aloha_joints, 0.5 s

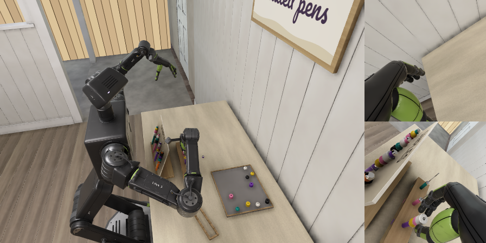R joints 71 36 -68 119 -92 70 170, 357 -13 139, 0 0 -100, 2 100 0, 20, tips 15 28 125, 24 63 125, 6 64 125, -10 43 56, -22 42 51. L joints 89 93 -44 116 -88 98 -151, 339 432 347, 0 0 -100, -99 -10 0, 96, tips 15 12 123, 21 -106 124, 4 -106 125, -13 -107 122, -28 -104 102. Torso joints 417. Base. Camera 205 -893 1035, 13 78 -62, 98 -20 -5
[1.562, 1.626, -0.764, 2.033, -1.529, 1.718, -2.642, 1.00, 0.015, 0.012, 0.123, 0.021, -0.106, 0.124, 0.004, -0.106, 0.125, -0.013, -0.107, 0.122, -0.028, -0.104, 0.102, 1.242, 0.634, -1.188, 2.083, -1.608, 1.219, 2.959, 0.21, 0.015, 0.028, 0.125, 0.024, 0.063, 0.125, 0.006, 0.064, 0.125, -0.010, 0.043, 0.056, -0.022, 0.042, 0.051, 0.417, 0.000, 0.000, 0.000]

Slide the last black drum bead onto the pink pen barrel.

[1.562, 1.626, -0.764, 2.033, -1.529, 1.718, -2.642, 1.00, 0.015, 0.012, 0.123, 0.021, -0.106, 0.124, 0.004, -0.106, 0.125, -0.013, -0.107, 0.122, -0.028, -0.104, 0.102, 1.278, 0.634, -1.159, 2.071, -1.560, 1.250, 2.958, 0.31, 0.015, 0.024, 0.125, 0.024, 0.069, 0.125, 0.006, 0.069, 0.125, -0.010, 0.041, 0.065, -0.021, 0.039, 0.059, 0.417, 0.000, 0.000, 0.000]
